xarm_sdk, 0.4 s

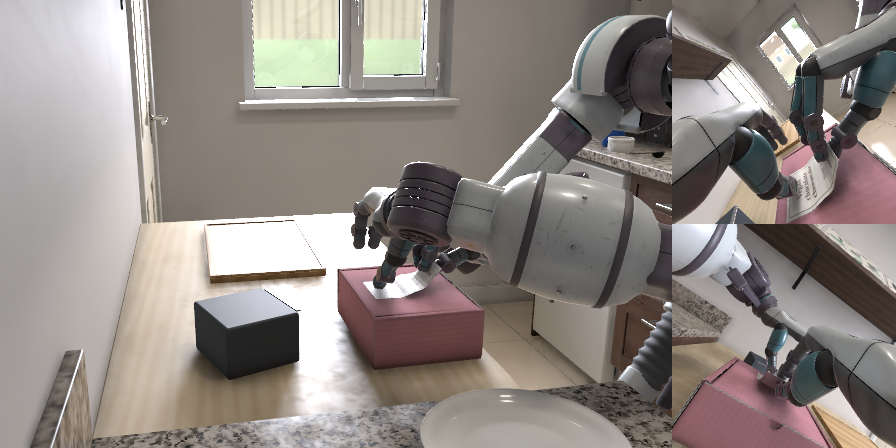R 682 69 114, 69 -13 -71, 70 -11 70, 0, tips 21 48 153, 30 64 154, 5 64 155. L 753 27 116, 1 -51 -86, 14 85 -50, 59, tips 20 -19 153, 30 -99 155, 6 -99 154. Base. Camera 1194 947 445, -36 -89 -26, -93 38 0
right.set_servo_cartesian([682.4, 69.3, 113.8, 135.2, 0.9, 80.6])
right.set_gripper_position(0)
right.move_thumb(21.4, 47.5, 153.4)
right.move_index(30.1, 64.1, 154.4)
right.move_middle(5.4, 63.7, 154.9)
left.set_servo_cartesian([752.6, 26.7, 115.9, -149.7, 4.7, 173.7])
left.set_gripper_position(424)
left.move_thumb(20.0, -18.9, 153.1)
left.move_index(30.1, -98.7, 154.5)
left.move_middle(5.7, -98.7, 154.4)
base.move(0.0, 0.0, 0.0)

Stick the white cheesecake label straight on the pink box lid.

right.set_servo_cartesian([682.7, 69.2, 113.6, 135.2, 0.9, 80.5])
right.set_gripper_position(4)
right.move_thumb(20.4, 55.5, 151.4)
right.move_index(29.7, 59.3, 152.6)
right.move_middle(5.8, 60.5, 153.5)
left.set_servo_cartesian([751.3, 26.5, 114.9, -149.6, 4.6, 173.7])
left.set_gripper_position(452)
left.move_thumb(22.6, -14.8, 153.1)
left.move_index(30.1, -98.5, 154.5)
base.move(0.0, -0.1, 0.0)
